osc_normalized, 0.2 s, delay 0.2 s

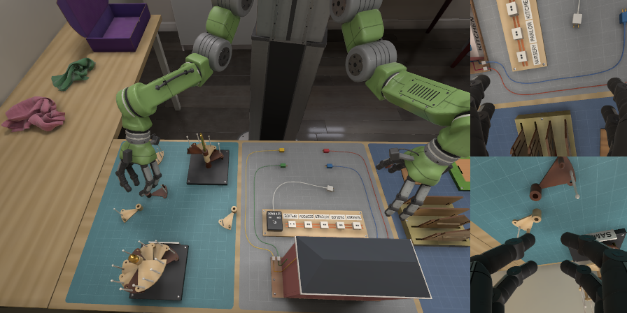R 572 -343 111, 55 -5 -84, 9 100 0, 28, tips 18 -22 147, 18 22 146, -18 22 146, -18 -22 146. L 438 348 139, 13 -16 -98, -99 -1 -13, 126, tips 18 74 147, 18 -74 147, -18 -74 147, -18 74 147. Base. Camera 794 17 734, -52 -15 -84, -23 97 -3

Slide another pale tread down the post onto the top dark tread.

[0.024, -0.021, -0.037, 0.000, 0.000, 0.000, 0.56, 0.000, 0.000, 0.000, 0.000, 0.000, 0.000, 0.000, 0.000, 0.000, 0.000, 0.000, 0.000, 0.000, 0.000, 0.000, 0.000, 0.000, 0.000, -1.00, 0.000, 0.000, 0.000, 0.000, 0.000, 0.000, 0.000, 0.000, 0.000, 0.000, 0.000, 0.000, 0.000, 0.000, 0.000]
